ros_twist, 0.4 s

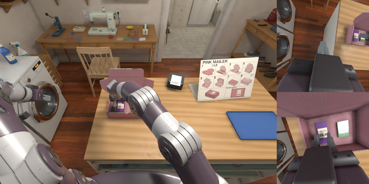R 581 122 956, 36 0 -93, 0 -100 0, 28. L 461 460 1129, 55 -7 -83, -4 -100 6, 0. Base. Head 0 47. Camera 22 3 1650, 68 0 -73, 0 -100 0

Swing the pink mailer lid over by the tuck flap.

right_twist: {linear: {x: 0.035, y: -0.080, z: 0.200}, angular: {x: 0.01, y: -0.18, z: 0.01}}
right_gripper: {position: 0.000}
left_twist: {linear: {x: 0.137, y: -0.155, z: -0.074}, angular: {x: -0.24, y: -0.08, z: -0.16}}
left_gripper: {position: 0.000}
cmd_vel: {linear: {x: 0.000, y: 0.000}, angular: {z: 0.000}}
head: {pan: 0.00, tilt: 0.00}
